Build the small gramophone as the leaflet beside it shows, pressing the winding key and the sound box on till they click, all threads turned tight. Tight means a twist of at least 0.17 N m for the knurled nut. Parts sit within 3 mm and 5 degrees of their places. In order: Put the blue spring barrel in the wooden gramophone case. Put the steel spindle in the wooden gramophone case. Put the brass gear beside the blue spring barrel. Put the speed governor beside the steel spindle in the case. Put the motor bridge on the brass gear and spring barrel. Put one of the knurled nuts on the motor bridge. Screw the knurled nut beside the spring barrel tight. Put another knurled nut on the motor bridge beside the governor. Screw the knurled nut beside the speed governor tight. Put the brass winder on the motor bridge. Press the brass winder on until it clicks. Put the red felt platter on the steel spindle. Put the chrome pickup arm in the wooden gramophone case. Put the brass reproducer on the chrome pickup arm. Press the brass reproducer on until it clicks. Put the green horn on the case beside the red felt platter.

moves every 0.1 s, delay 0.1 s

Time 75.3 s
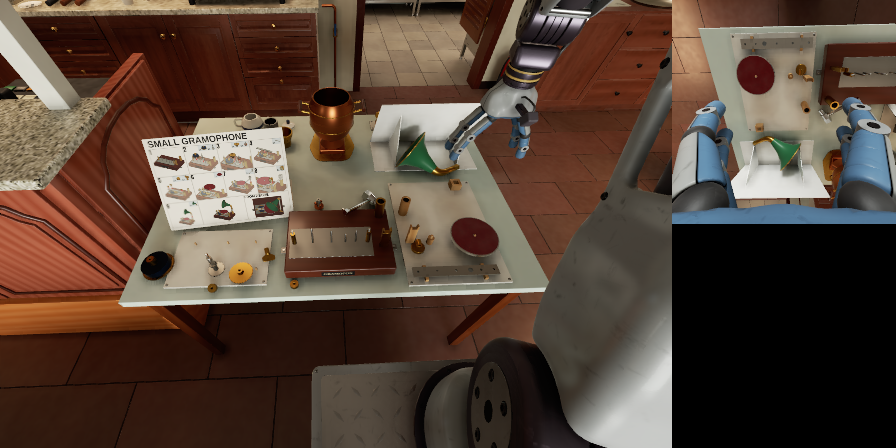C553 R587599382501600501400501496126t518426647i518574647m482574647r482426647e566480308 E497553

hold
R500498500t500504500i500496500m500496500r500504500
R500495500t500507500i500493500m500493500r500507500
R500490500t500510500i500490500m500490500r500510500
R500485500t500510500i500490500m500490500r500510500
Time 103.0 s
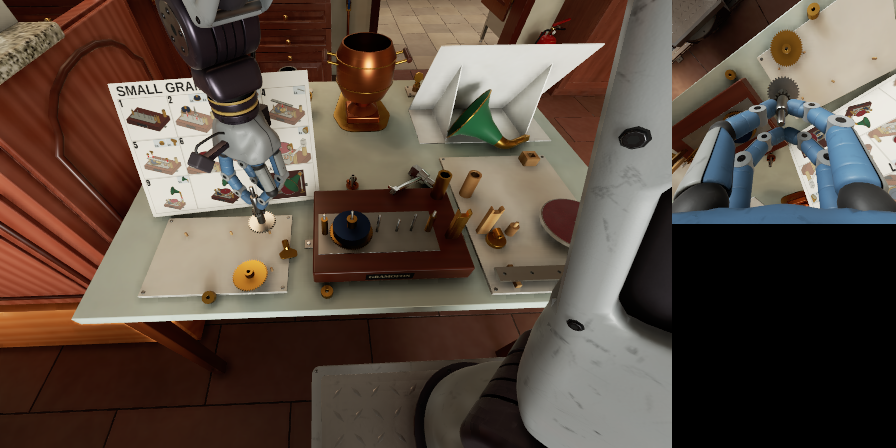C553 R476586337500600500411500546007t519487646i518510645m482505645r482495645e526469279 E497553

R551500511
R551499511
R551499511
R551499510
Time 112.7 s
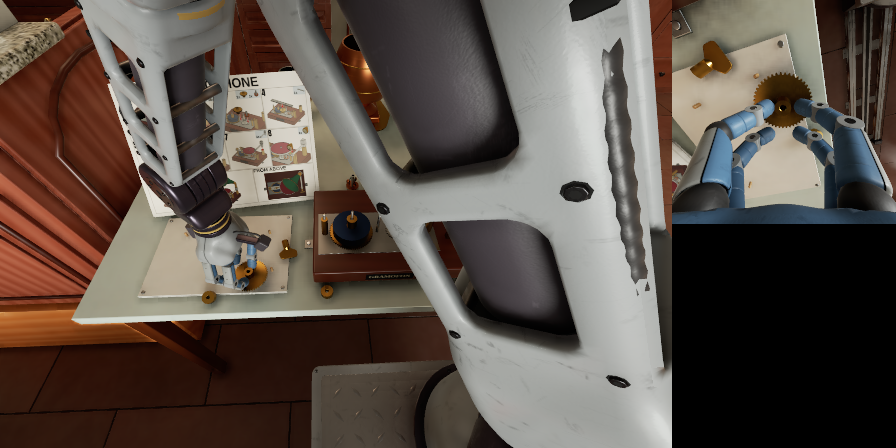C553 R455624319500600500478500402019t519483647i518518646m482517647r482482646e498483288 E497553

Rt499500500i500496500m500495500r500504500
Rt500499500i500496500m500494500r500504500
Ri500501500m500494500r500504500
Rm500494500r500505500
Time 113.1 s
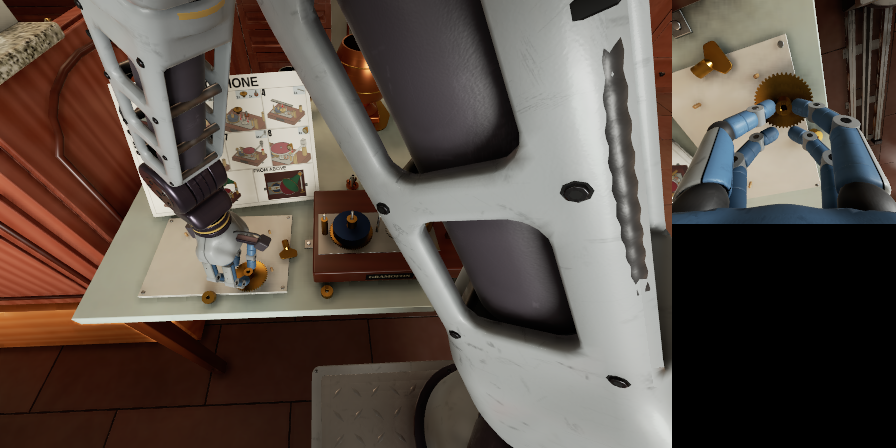C553 R455624319500600500478500402016t518484647i518515647m482511647r482486646e498483288 E497553

Rm500494500r500505500
Rr500505500
Rr500505500
Rr500505500
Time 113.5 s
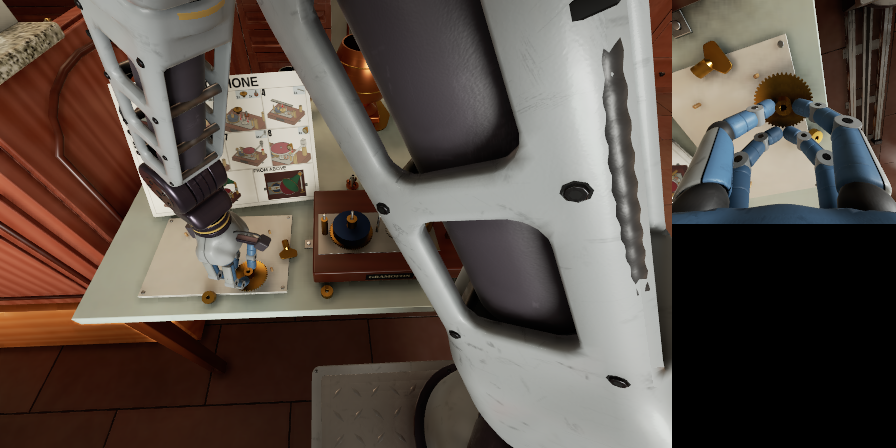C553 R455624319500600500478500402018t519484647i518517646m482506647r482491647e498483288 E497553

Rt500507498i500491497m500489495r500509496
Rt500522490i500471486m500470481r500528483
Rt500533480i500456470m500455462r500542465
Rt500535477i500454465m500453457r500545460
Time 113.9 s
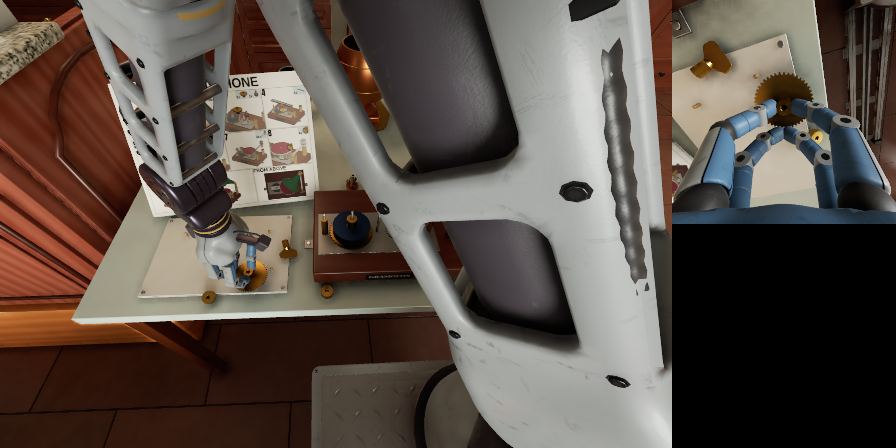C553 R455624319500600500478500402011t519487646i518514645m482504646r482494646e498483288 E497553

Ri500454465r500545460
Rr500545461
hold
Rt500533478
hold
R500498500
R500493500
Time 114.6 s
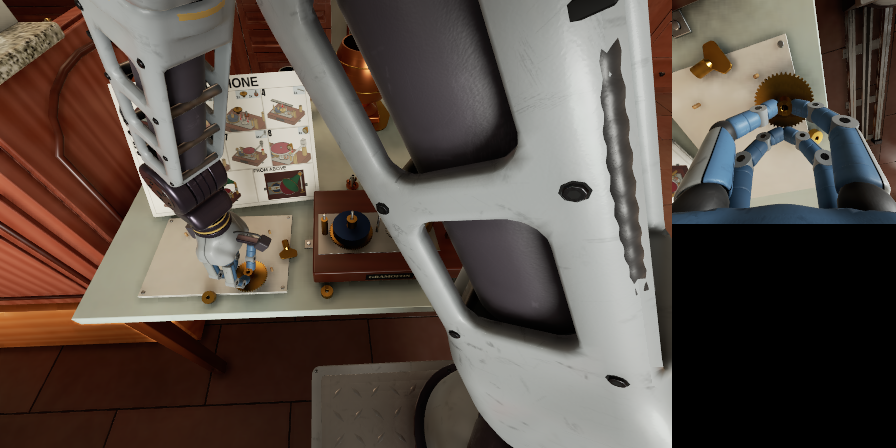C553 R455624319500600500478500402010t519488645i518514645m482503646r482494645e498483288 E497553

R501485500
R502474501
R503464502
R506456503500499500500
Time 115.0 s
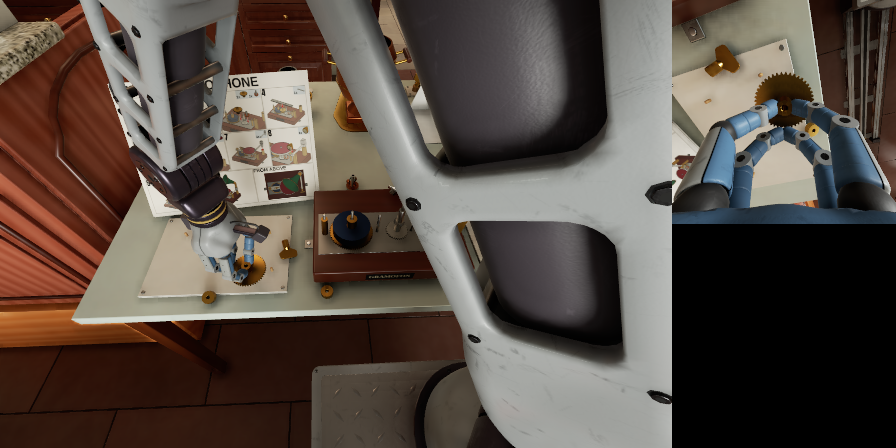C553 R455613320500600500478500402010t519488645i518514645m482503646r482494645e504478284 E497553

R512452505500498500500
R522455509500498500500
R532463514500498500500
R541476517500497500500
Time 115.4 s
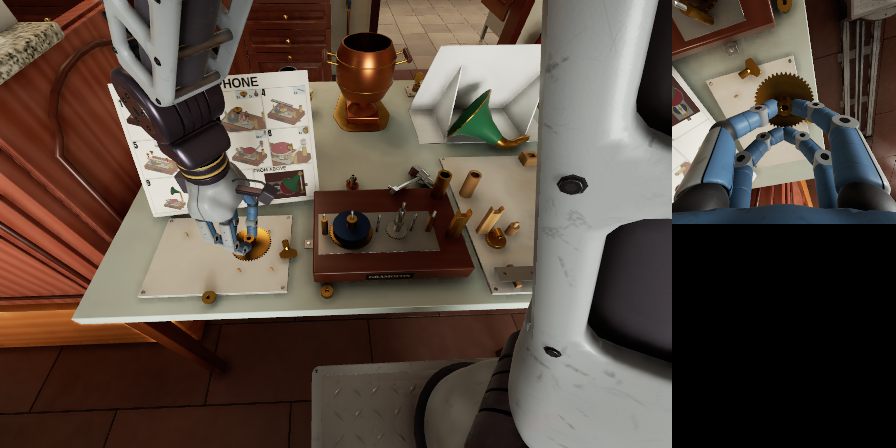C553 R465595323499600501481500402010t519488645i518514645m482503646r482494645e519470277 E497553

R547488519499497499500
R550495520499498499500
R550498520500498500500
R550500520501498500500
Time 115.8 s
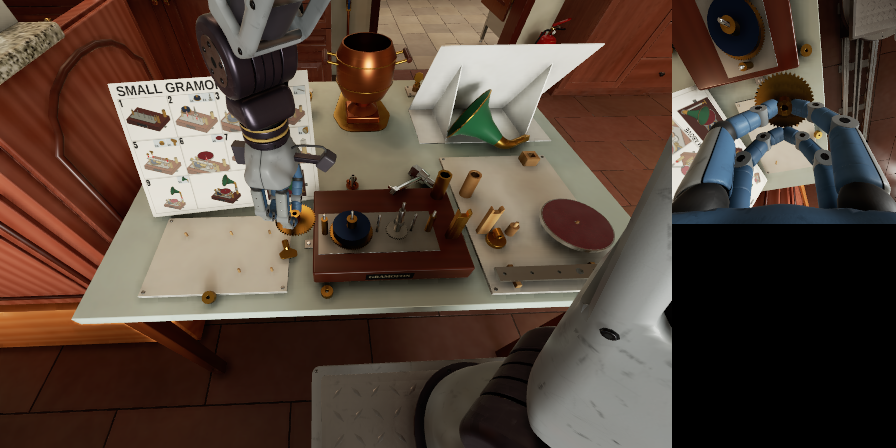C553 R486591332499600500485499401010t519488645i518514645m482503646r482494645e531467276 E497553

R550500520501498499500
R550500520500497499500
R549502520500497499500
R545506519
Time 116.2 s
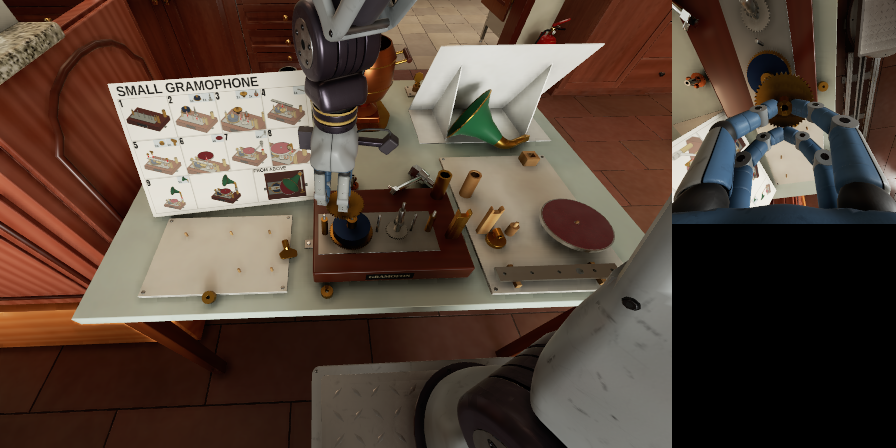C553 R508592340499600500489500401010t519488645i518514645m482503646r482494645e538466277 E497553

R540509516500499499500
R528510511
R515509506501499499500
R506506503
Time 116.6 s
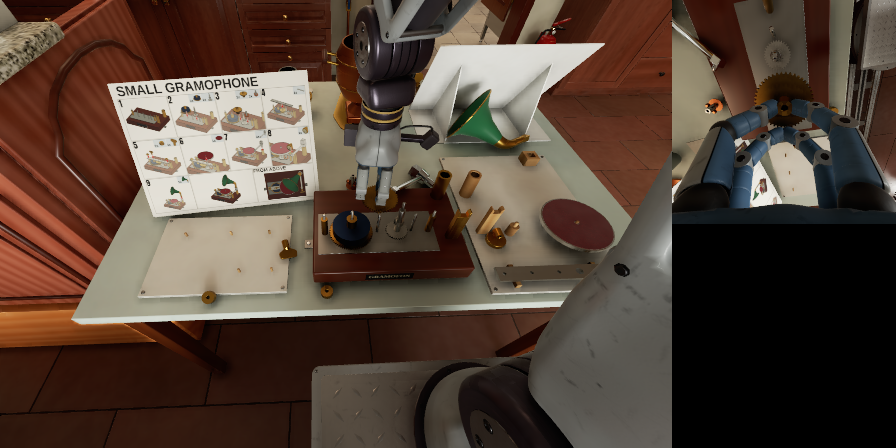C553 R520595345499600500490499401010t519488645i518514645m482503646r482494645e540467280 E497553

hold
hold
hold
R500500500
R501503500
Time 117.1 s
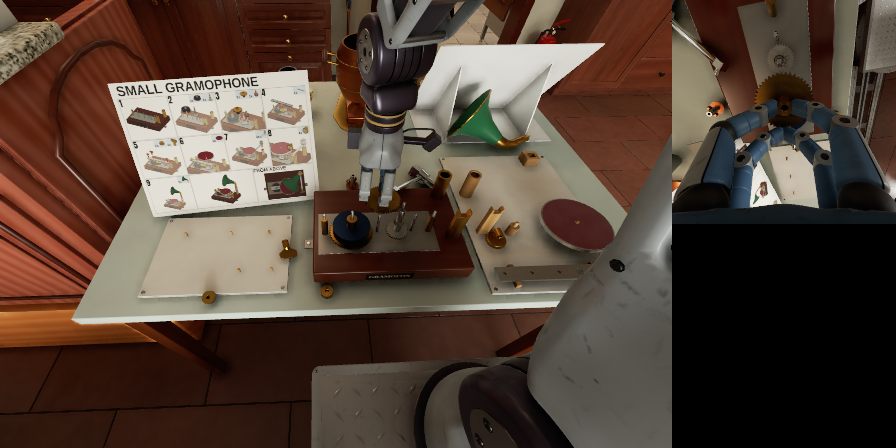C553 R521597346500600500490500400010t519488645i518514645m482503646r482494645e540467282 E497553

R501505500
R501505500
R501505500
R501505500
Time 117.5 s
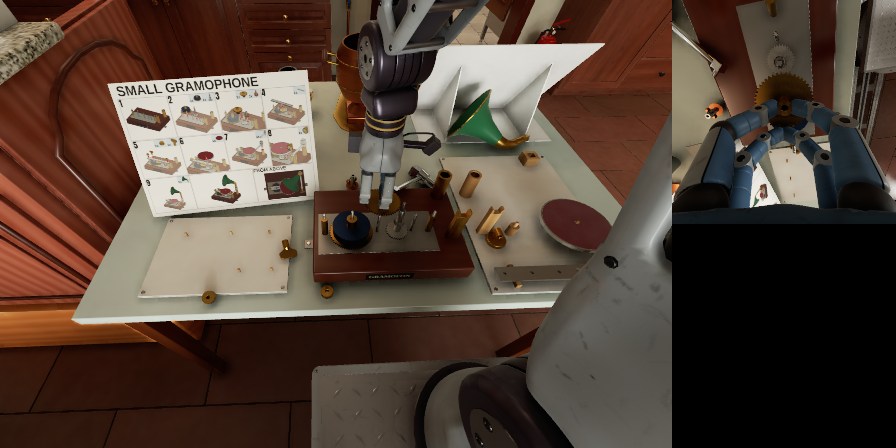C553 R522599346500600500490500400010t519488645i518514645m482503646r482494645e540468284 E497553

R500505500
R500505500
R500505500
R500503500
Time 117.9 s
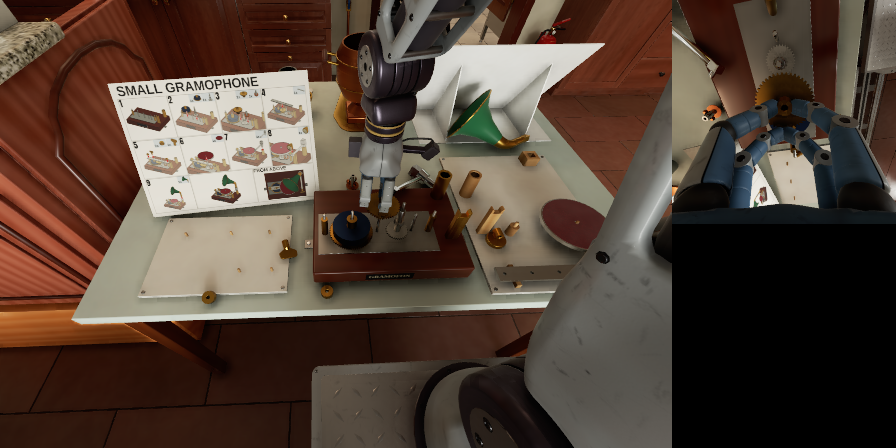C553 R522601346500600500490500400010t519488645i518514645m482503646r482494645e540468285 E497553

R500501500
hold
hold
R500504500
R500510500t499532479i501454464
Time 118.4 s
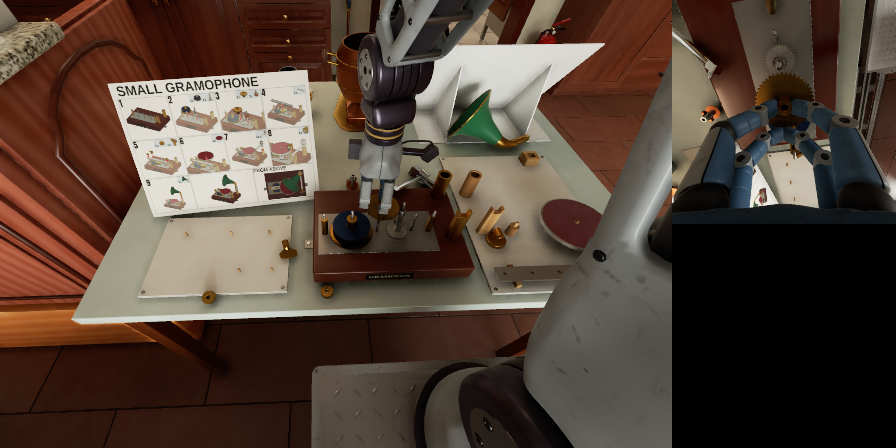C553 R522602346500600500490500400010t519488645i518514645m482503646r482494645e539469286 E497553

R500517500
R500521500
R501520500
R501516500
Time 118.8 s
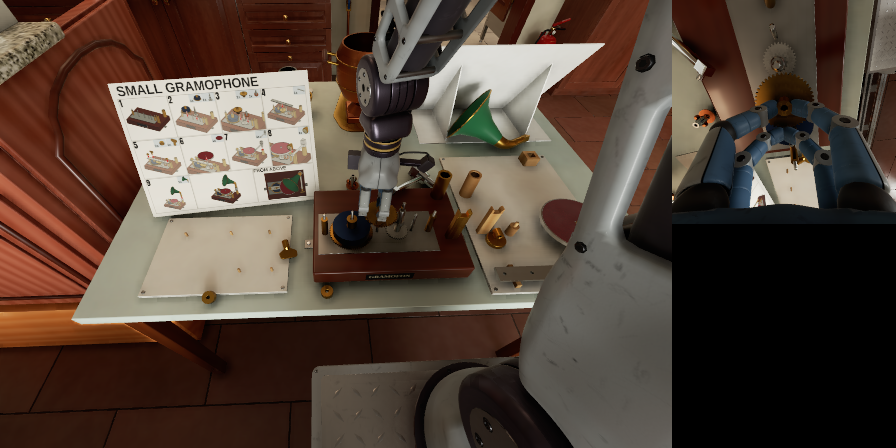C553 R521610346500600500490500400010t518488645i518514645m482503646r482494645e537472293 E497553

R501511500
R501507500
R501503500
hold
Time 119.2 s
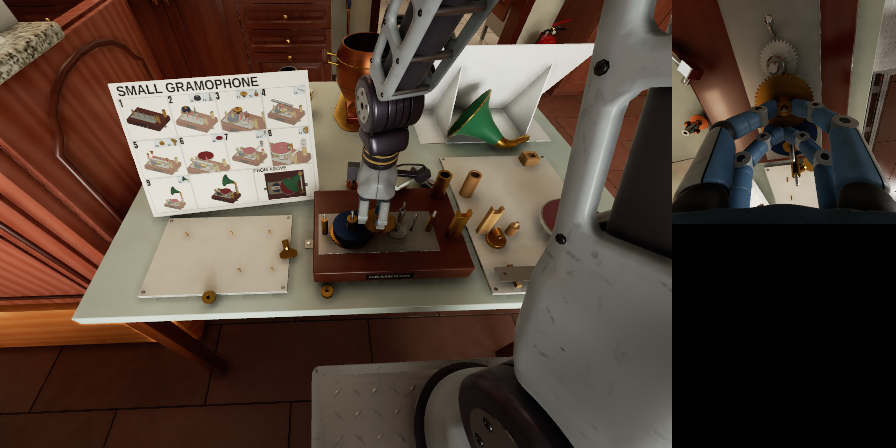C553 R521614346500600500490500400010t518488645i518514645m482503646r482494645e537473295 E497553

hold
hold
R500499500
hold
hold
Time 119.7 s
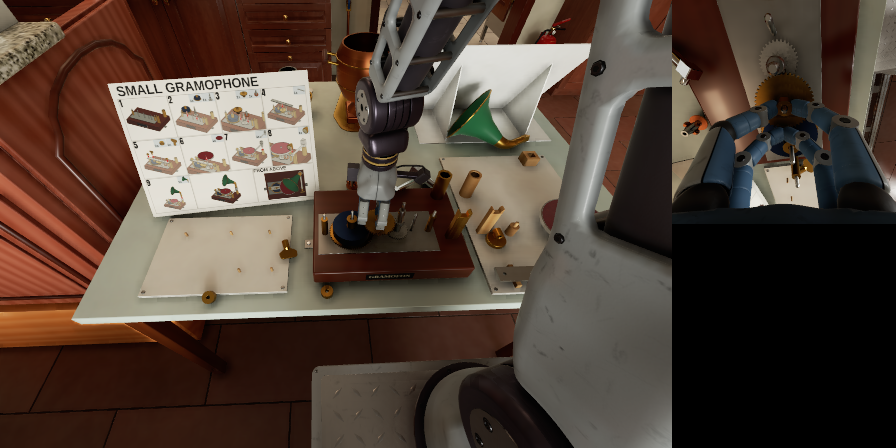C553 R521614346500600500490500400010t518488645i518514645m482503646r482494645e536473295 E497553

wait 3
Rm500455458r500544461
Rm500455457r500543461
R500500500t500524487i500464478m500466473r500533476
Rt500507497i500488496m500490494r500509495
Rt500499500i500500501m500503500r500497500
Ri500501500m500504500r500496500
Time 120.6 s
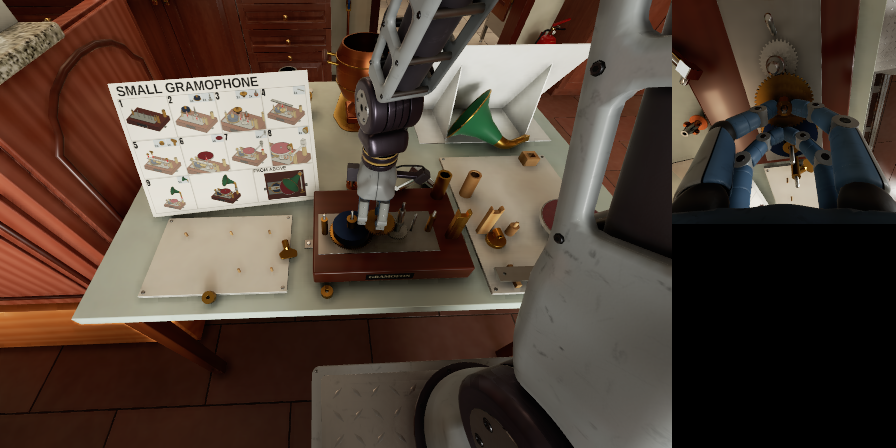C553 R521614346500600500490500400011t518487646i518514646m482504646r482493645e536473296 E497553

Rt500500499m500504500r500496500
Rt500500499i500500499m500503500r500497500
Rt500498499i500502499m500504500r500496500
Rt500492501i500507500m500509501r500491501
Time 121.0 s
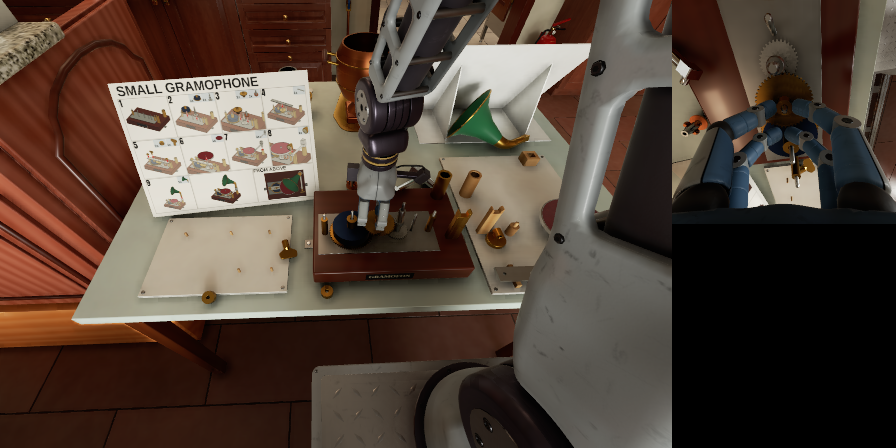C553 R521614346500600500490500400016t518485645i518516646m482508646r482489645e536473295 E497553

Rt500491501i500509500m500511500r500489501
Rt500494501i500506501m500512500
Rt500499500i500502500m500507500
Ri500499500
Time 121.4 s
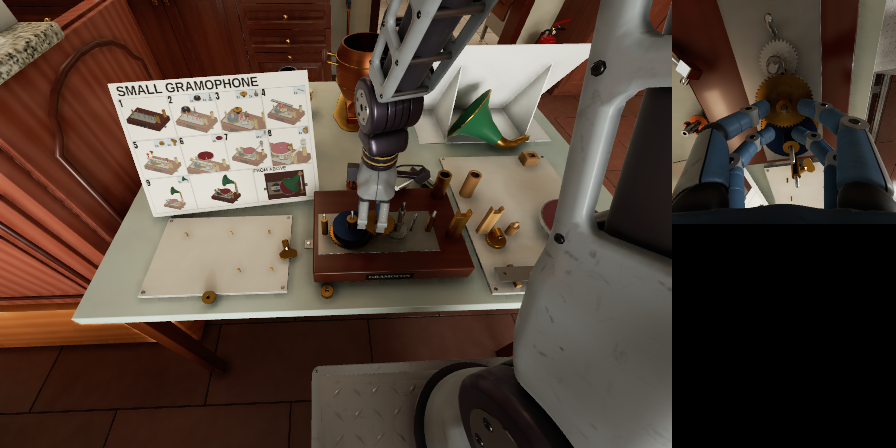C553 R521614346500600500490500400031t518477646i518524646m482520646r482479646e536473295 E497553

Rt500502500i500498500
Ri500497500
Rr500501500
R500499500m500499500
R500494500
R501486501r500501500
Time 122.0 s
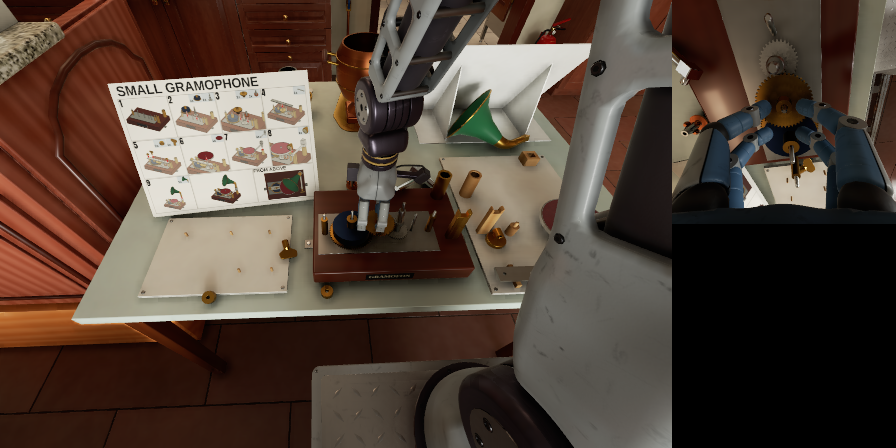C553 R521614346500600500490500400026t518479646i518521646m482521646r482479646e537472295 E497553

R500475504t500503500i500496500m500495499r500505499
R498468511500502500500t500509497i500487496m500487495r500513495
R494472526500508500500t500501500i500499500m500498500r500502500
R490480539499513500500t500497501i500503501m500504501r500496501
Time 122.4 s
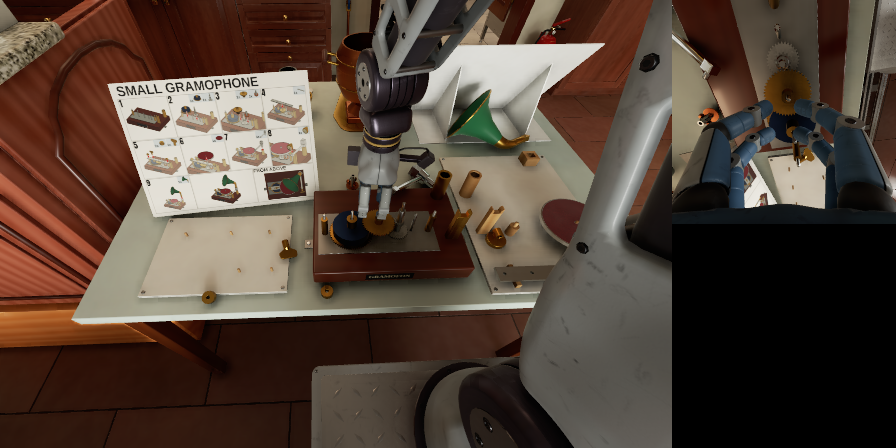C553 R521604348500600501489501401019t518482646i518517645m482516645r482483645e539470289 E497553

R489489546499516500500r500493503
R489495548500517500500
R489503549500517500500m500502501
R489510548500517500500r500499500
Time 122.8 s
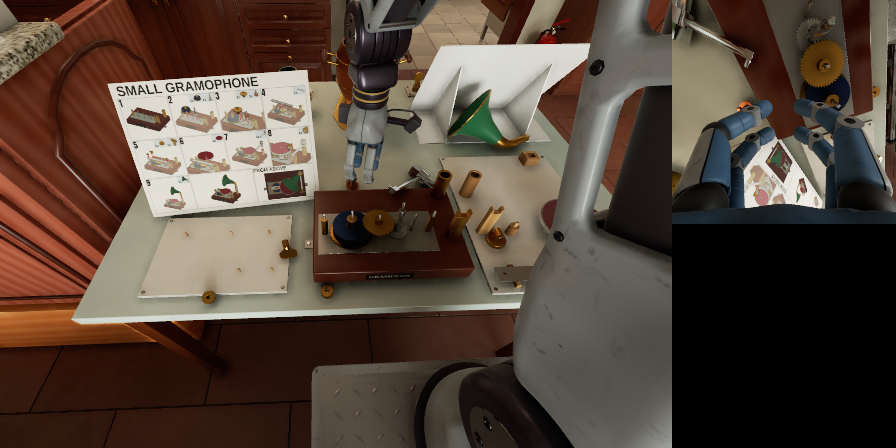C553 R516598369500600500464500407024t518480646i518520646m482520646r482480647e535476302 E497553

R490522543501517500500
R491531537501516500500
R493536529501515500500
R495535522501513500500
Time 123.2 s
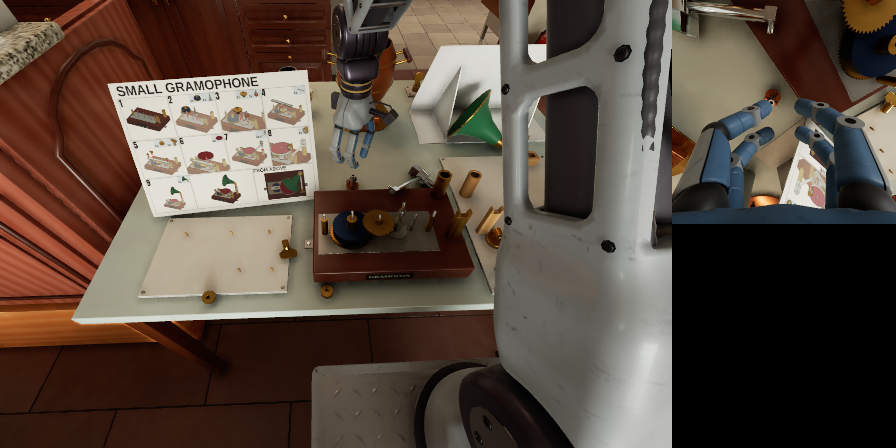C553 R512609387500600499442500418024t518479647i518520646m482521647r482480646e531488318 E497553

R497525514501509500500
R498515508500505500500
R499506504
hold
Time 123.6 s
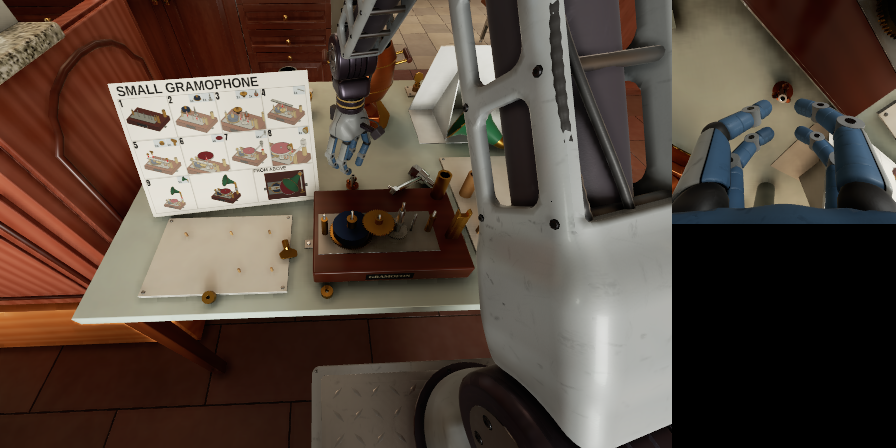C553 R511618393500600500433500426024t518479647i518520646m482521647r482480646e529494324 E497553

hold
hold
R500503499
R500508499500501500500
R501514499
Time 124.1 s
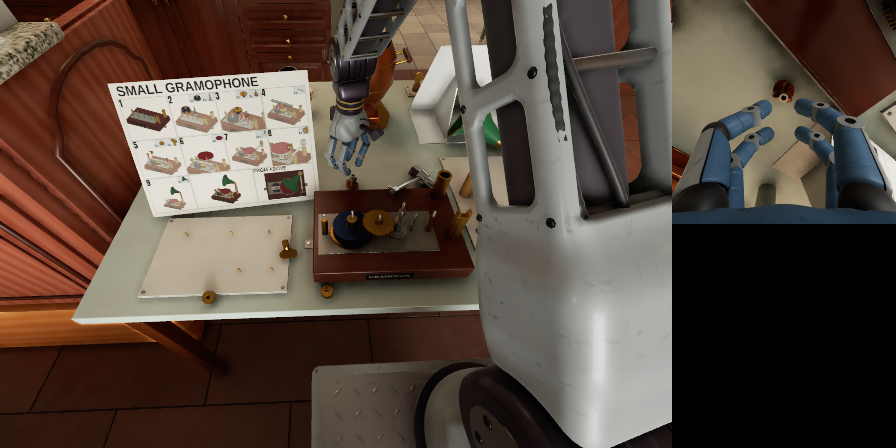C553 R511619393500600500433500426024t518479647i518520646m482521647r482480646e529495325 E497553

R501517499
R500515500501500500500
R500510500
hold
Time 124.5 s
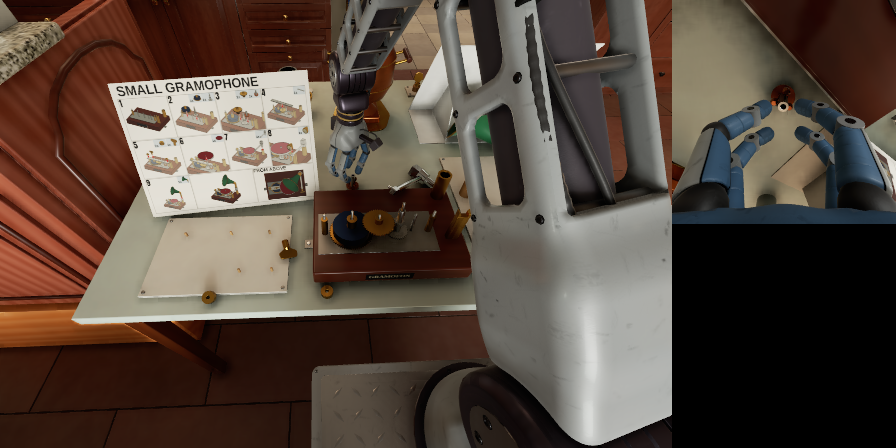C553 R511625392500600500432500426024t518479647i518520646m482521647r482480646e529497327 E497553

hold
R500500500t500502500i500499500m500498500r500501500
Rt500505500i500496500m500495500r500505500
Rm500495500
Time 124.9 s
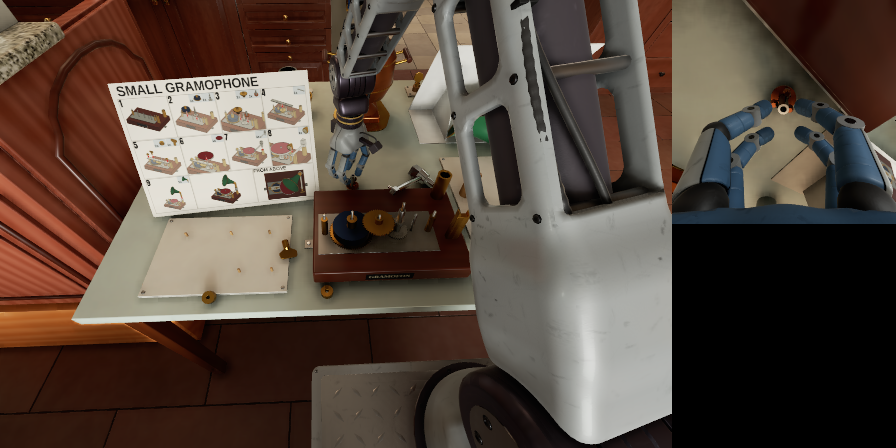C553 R511626392500600501432500426022t518481647i518519646m482519647r482481646e529497327 E497553

Rt500505500i500496500m500494500r500505500
Rt500505500i500496500m500494500r500505500
Rt500505500i500496500m500494500r500505500
Rt500505500i500496500m500494500r500505500
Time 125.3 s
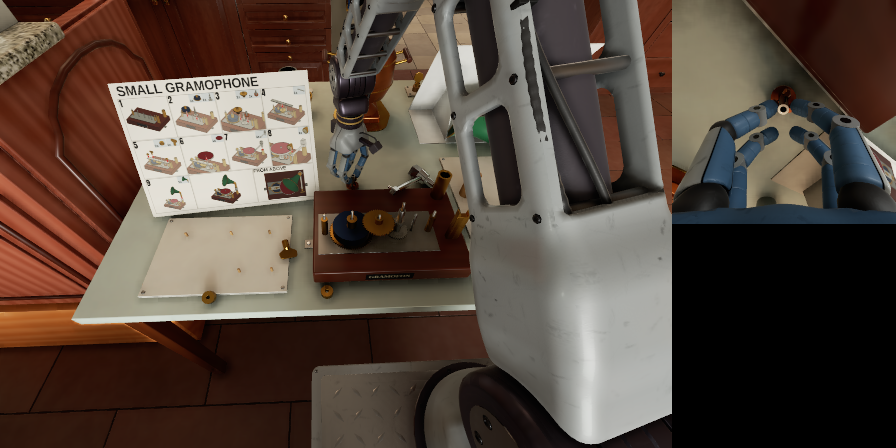C553 R511626392500600501432500426011t518488647i518514646m482512647r482487647e529497327 E497553

Rt501500500i500495500m500494500r500505500
Ri500501500m500494500r500505500
Ri500501500r500505500
Rr500505500
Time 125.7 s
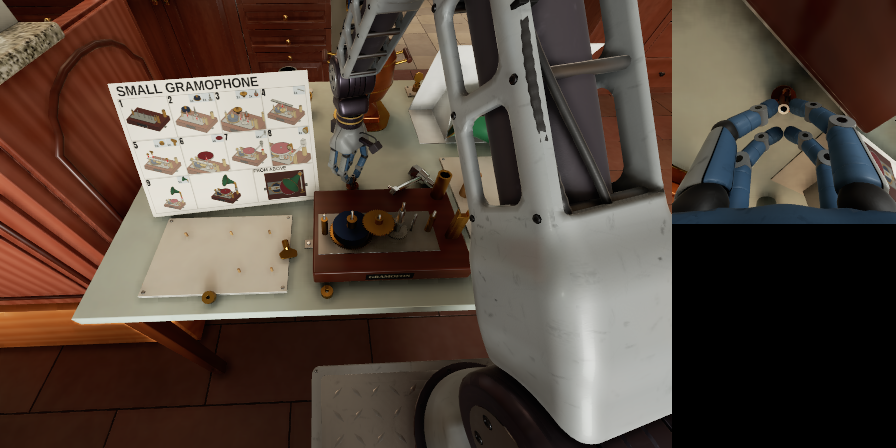C553 R511626392500600501432500426011t519487647i518514647m482506647r482492647e529497327 E497553

Rt500512495i500482492m500484491r500515492
Rt500523488i500466481m500469479r500530480
Rt499530481i500458471m500459467r500539469
Ri500460473m500461469r500538471
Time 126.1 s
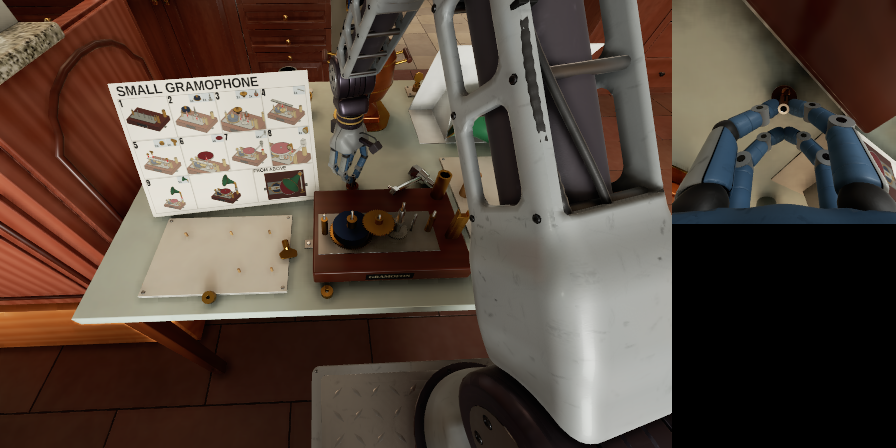C553 R511626392500600501432500426005t519490646i518510646m482504646r482495645e529497327 E497553

hold
Rt500528483r500537472
Rt501528483
hold
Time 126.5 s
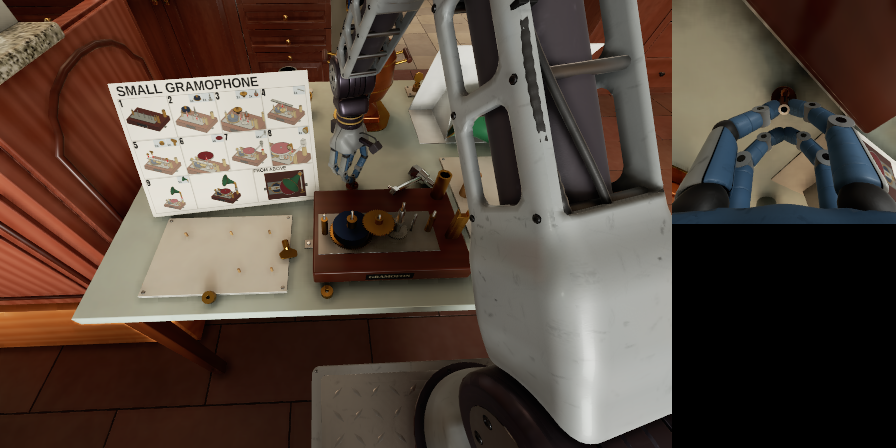C553 R511626392500600501432500426004t518490645i518511646m482504646r482495645e529497327 E497553

R500499500
R500494500
R500487500
R500477500
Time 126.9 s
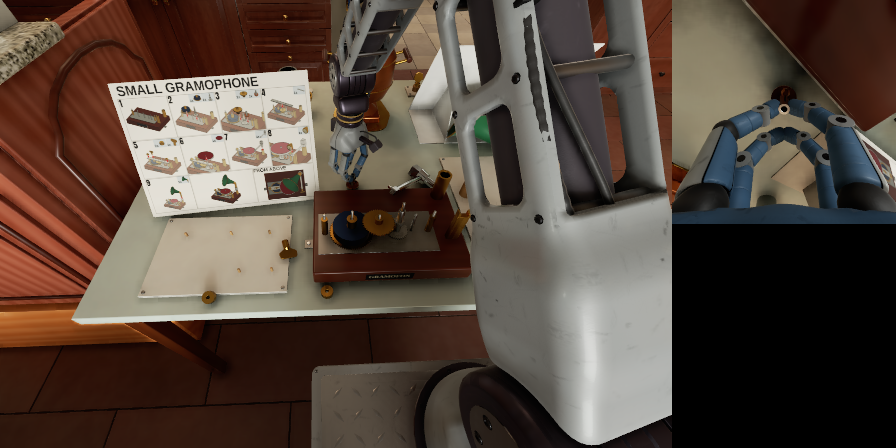C553 R511624392500600501432500426004t519490645i518511646m482504646r482495645e529496326 E497553

R501468499500501500500
R502460497500502500500
R503454496500503500500
R505451493499503500500
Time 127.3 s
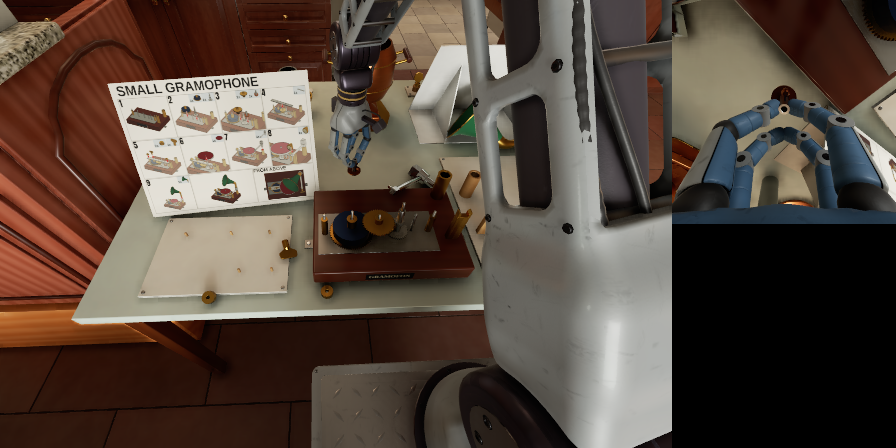C553 R512607391500600501430501428004t519490645i518511646m482504646r482495645e531488318 E497553

R509453489499503500500
R515460480500504500500
R521468472500504500500
R526480465499504500500
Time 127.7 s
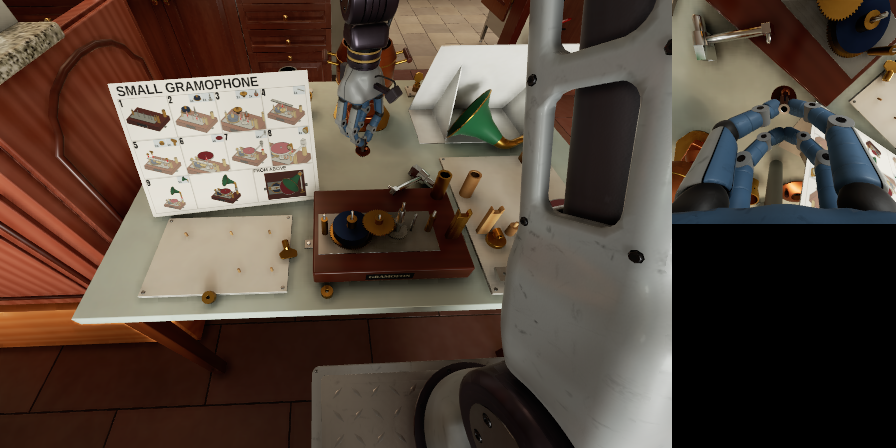C553 R518589383500600501427500432004t519490645i518511646m482504646r482495645e537477304 E497553

R528491461499504500500
R529497460500503500500
R530499460500503499500
R530502460499503499500
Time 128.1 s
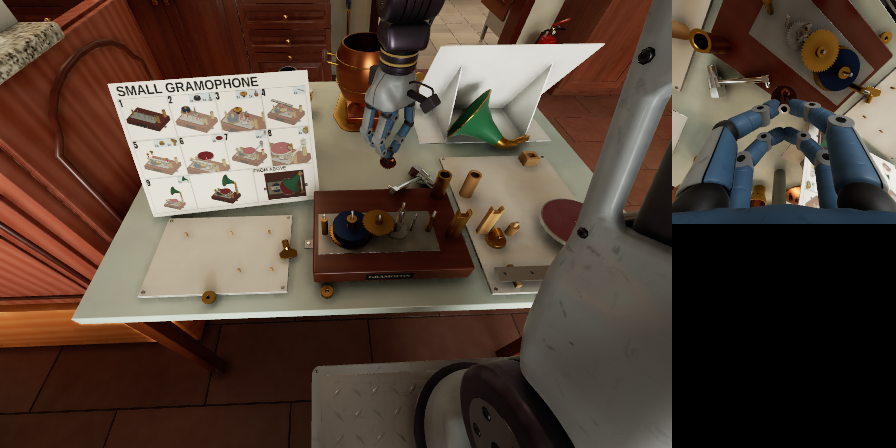C553 R531587366500600501423500436004t519490645i518511646m482504646r482495645e543470289 E497553

R529506461499504500500
R524515467500504500500
R518521475
R511520485499501499500
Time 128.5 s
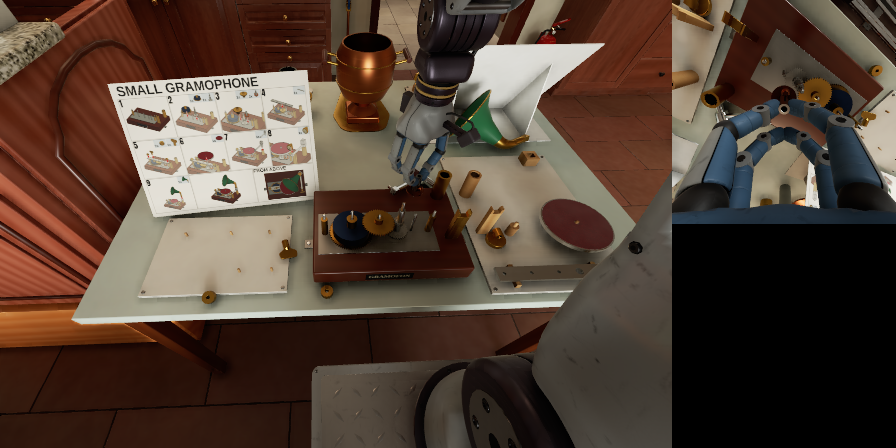C553 R540592352500600501420500440004t519490645i518511646m482504646r482495645e547467282 E497553

R506514493
R502507498500501500500
R500502499
hold
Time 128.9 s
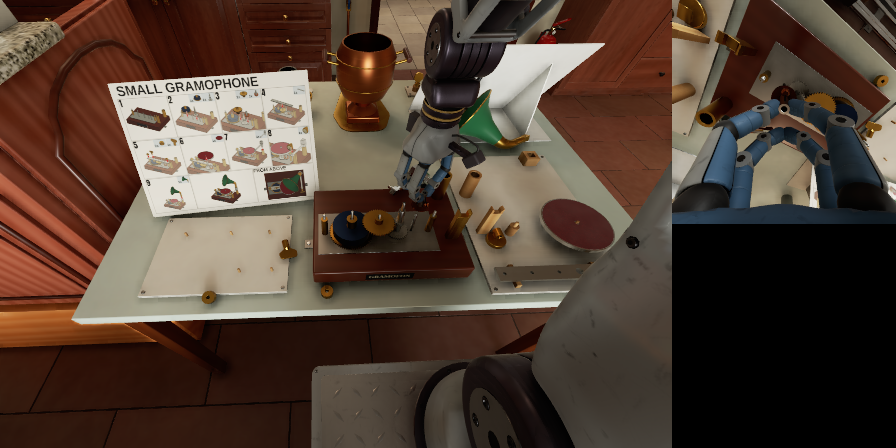C553 R543597349500600501419500441004t519490645i518511646m482504646r482495645e548467283 E497553

hold
hold
R500502500
R500505500
R500506500
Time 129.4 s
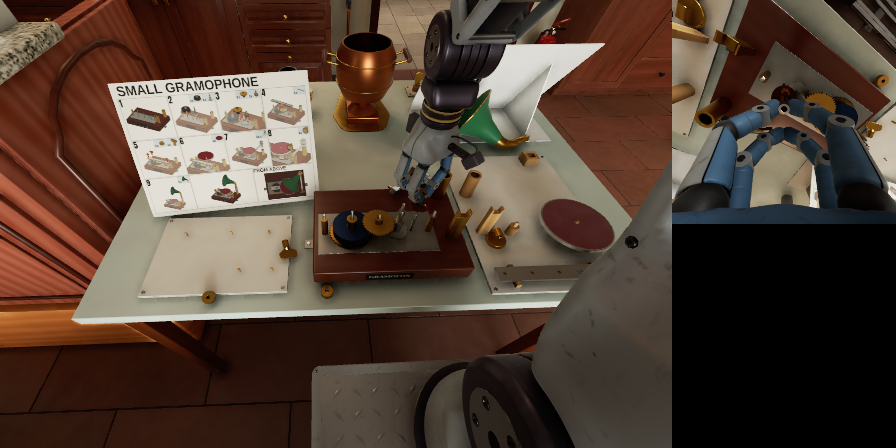C553 R543598349500600501419500441004t519490645i518511646m482504646r482495645e547467284 E497553

R500505500
R500505500
R500505500
R500505500
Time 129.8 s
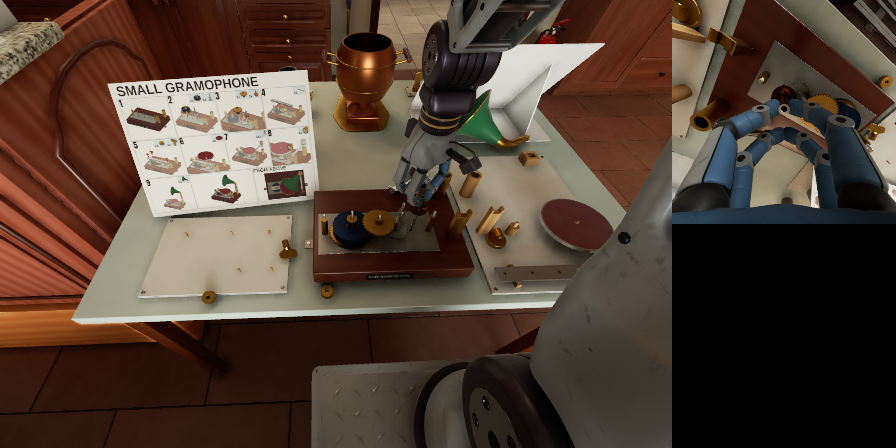C553 R543600349500600501419500441004t519490645i518511646m482504646r482495645e547468286 E497553

R500505500
R500504500
hold
hold
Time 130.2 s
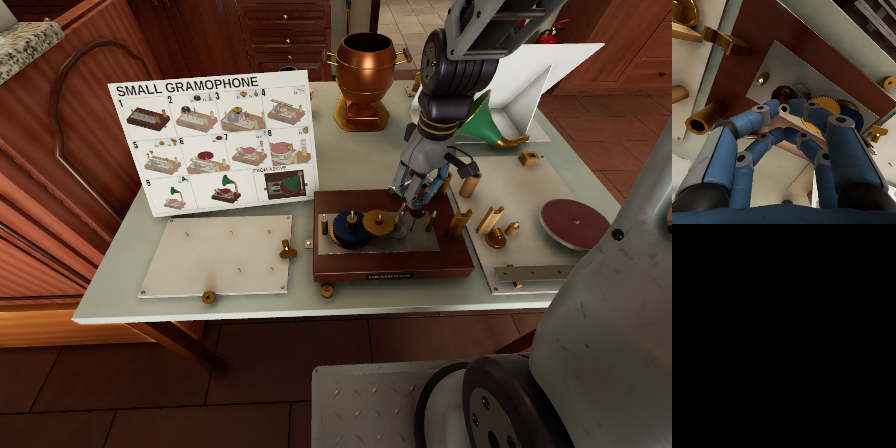C553 R543602349500600500419500441004t519490645i518511646m482504646r482495645e547469287 E497553

hold
R500504500
R500510500
R500517500
R500521500
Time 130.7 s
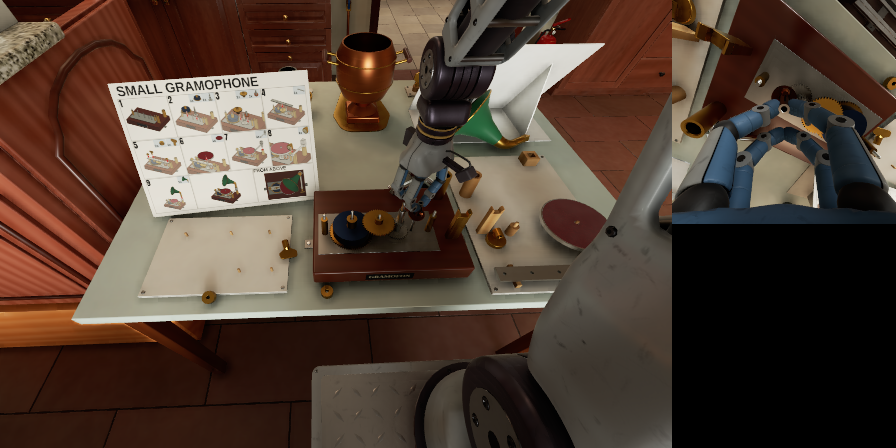C553 R543605349500600501419500441004t519490645i518511646m482504646r482495645e547469289 E497553

R500520500
R500516500
R500511500
R500507500
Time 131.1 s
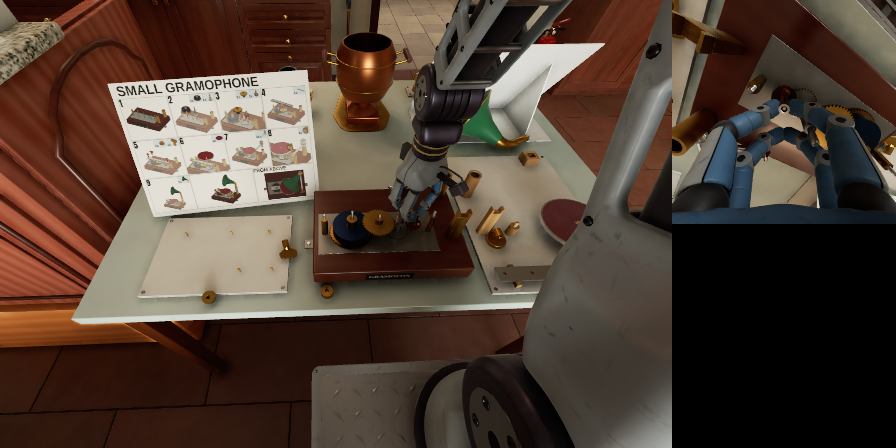C553 R543614350500600500419500441004t519490645i518511646m482504646r482495645e546473297 E497553

R500503500
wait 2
Rt500522488i499468481m500469479r500530480
Rt500508497i500488496m500488495r500511495
Rt500499500i500500501m500500501r500500501
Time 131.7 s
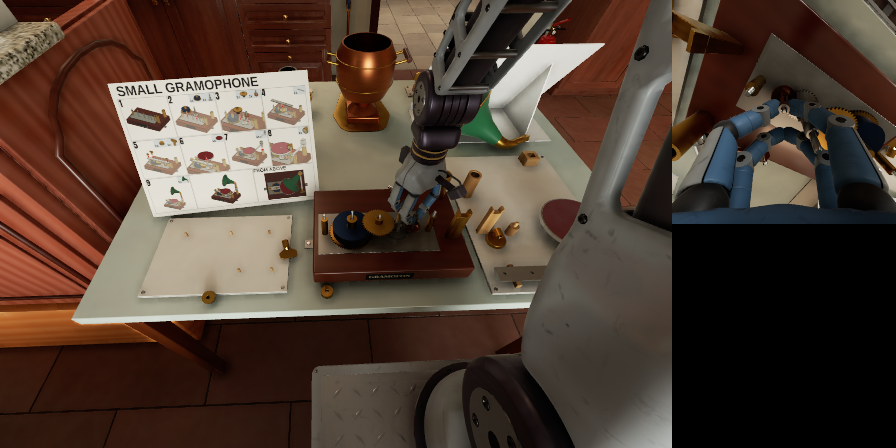C553 R543614350500600501419500441005t519490645i518511646m482504646r482495645e546473297 E497553

Ri500501500m500501500r500499500
Rt500500499
Rt500500499i500500499m500500499r500500499
Rt500498499i500502499m500502499r500498499
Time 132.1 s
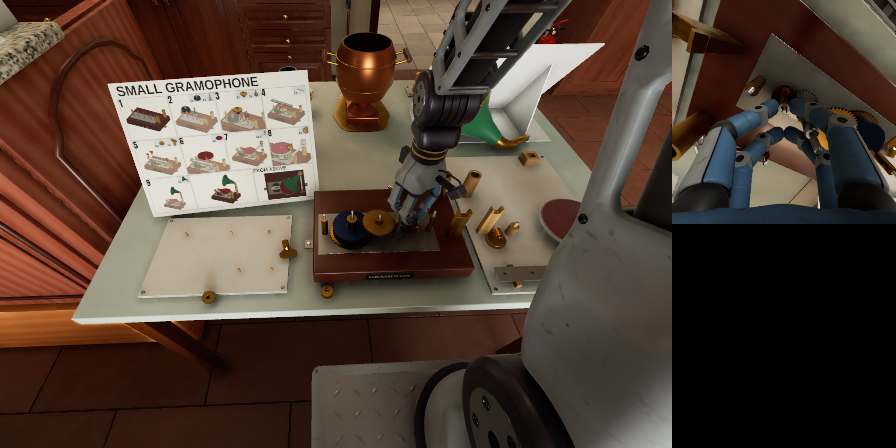C553 R543614350500600501419500441009t519488646i518513647m482507647r482492646e546473297 E497553

Rt500493500i500506499m500507500r500492500
Rt500492501i500506500m500510500r500491501
Rt500495501r500492501
Rt500499501i500501501m500506501
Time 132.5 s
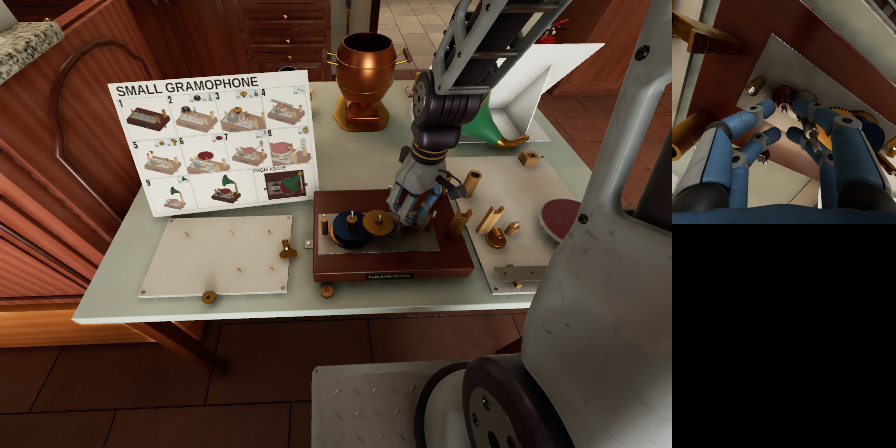C553 R543614350500600501419500441021t519481646i518518646m482514646r482485646e546473297 E497553

Rt500502500m500503500
Ri500499500r500499500
Rt500501500m500501500
hold
R500499500
R500494500
